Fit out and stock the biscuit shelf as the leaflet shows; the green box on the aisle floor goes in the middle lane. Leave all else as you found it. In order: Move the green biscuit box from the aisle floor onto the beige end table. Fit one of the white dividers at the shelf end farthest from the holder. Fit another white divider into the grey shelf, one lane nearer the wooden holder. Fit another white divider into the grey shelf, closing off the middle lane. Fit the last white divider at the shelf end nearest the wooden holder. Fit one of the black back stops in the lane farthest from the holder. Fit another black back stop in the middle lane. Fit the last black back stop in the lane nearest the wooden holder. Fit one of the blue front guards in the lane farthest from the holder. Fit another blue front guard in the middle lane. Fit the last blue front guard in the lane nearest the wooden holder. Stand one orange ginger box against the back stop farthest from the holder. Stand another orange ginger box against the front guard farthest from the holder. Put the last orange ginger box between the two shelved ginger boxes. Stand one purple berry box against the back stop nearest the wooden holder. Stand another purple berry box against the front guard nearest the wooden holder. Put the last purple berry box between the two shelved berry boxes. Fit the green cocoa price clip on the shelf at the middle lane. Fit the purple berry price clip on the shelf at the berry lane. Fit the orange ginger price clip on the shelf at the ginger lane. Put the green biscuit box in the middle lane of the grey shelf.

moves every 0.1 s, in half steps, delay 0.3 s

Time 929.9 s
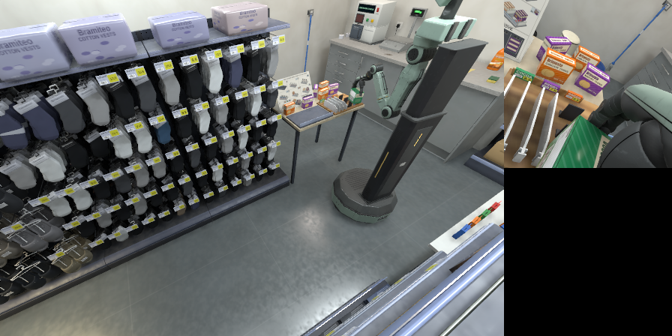C545 R715723688500600500486500599100t520493649i531613650m508613650r486551568e745722597

hold
hold
R503496512500506500500 B500500500
R505492527500512500500
R507494554500524500500
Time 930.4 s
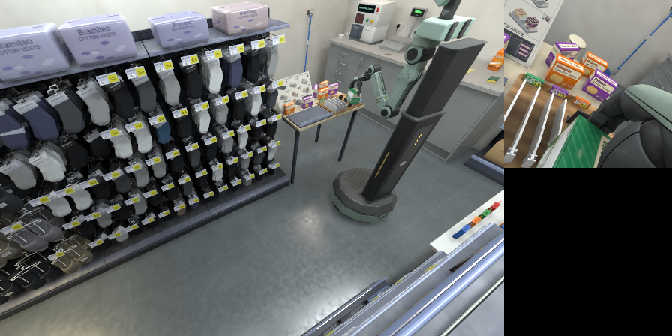C545 R711723688500600500483500599100t520493649i531613650m508613650r486551568e744722598

R512500577500534500500
R515504594503542501500
R516504603503546501500
R515502606503548501500
R518502606503548498500
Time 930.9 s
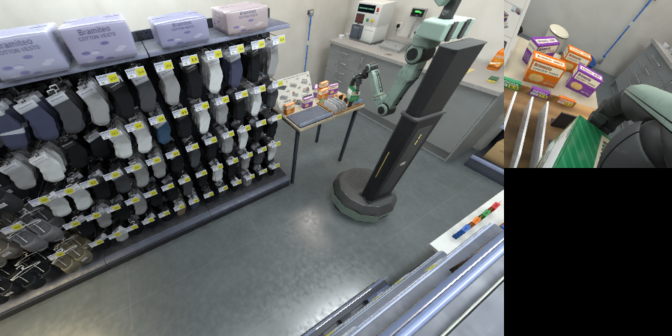C545 R713723699500600500500500600100t520493649i531613651m508613650r486551568e740721608

R518504606503548498500
R516504607504548500500
R516504603504546500500
R517504597503544501500
R515506587503540501500
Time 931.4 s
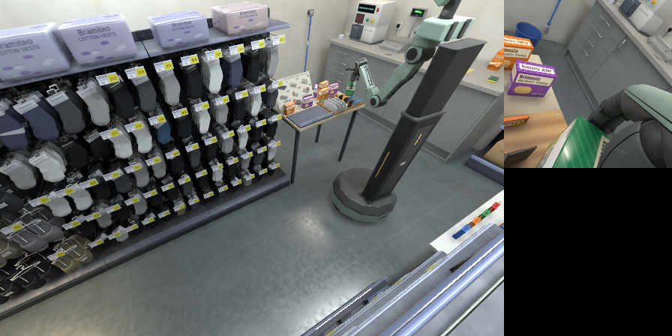C545 R718724728500600501543499590100t520493649i531613651m508613650r486551568e732715630

R513510579504536500500
R511514573504532500500
R508524563502528499500
R507534554502524499500
R509538549503522501500
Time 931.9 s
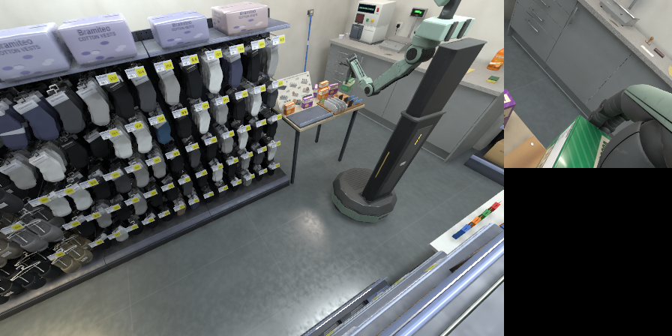C545 R722727753500600502575498566100t520493649i531613651m508613650r486551568e726701652

R508550540503518501500
R505570523503512501500
R502574511
R499554503502502499500
R500532500
